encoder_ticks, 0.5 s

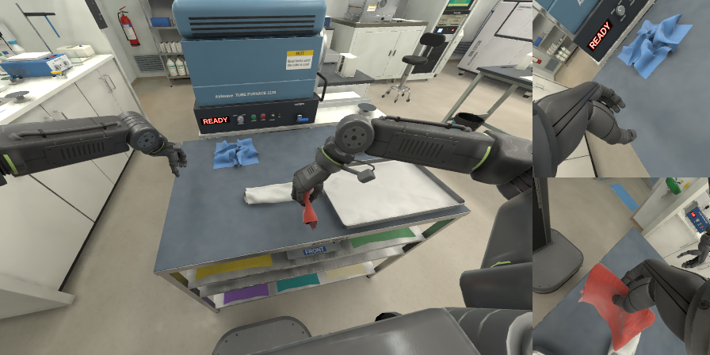R joints 100 65 -98 124 110 -66 -37, 389 -178 120, 0 -16 -99, -2 99 -16, 2, tips 13 34 103, 18 49 105, 3 48 104, -11 44 103, -23 46 92. L joints 109 38 -121 87 86 -49 43, 615 186 92, -14 2 -99, -98 16 14, 41, tips 13 -13 105, 18 -66 105, 3 -66 105, -11 -67 102, -23 -68 91. Torso joints 613. Base. Camera 133 -16 504, 68 -13 -72, -19 -98 0
3184,2792,935,3457,3303,1301,1627,2,13,34,103,18,49,105,3,48,104,-11,44,103,-23,46,92,3289,2478,669,3038,3029,1488,2542,41,13,-13,105,18,-66,105,3,-66,105,-11,-67,102,-23,-68,91,613,0,0,2048

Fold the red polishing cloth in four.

3177,2852,942,3445,3311,1268,1569,0,14,41,100,17,43,103,3,47,104,-11,43,103,-23,46,92,3289,2478,669,3037,3030,1488,2542,41,13,-12,105,18,-66,105,3,-66,105,-11,-67,102,-23,-68,91,613,0,0,2048
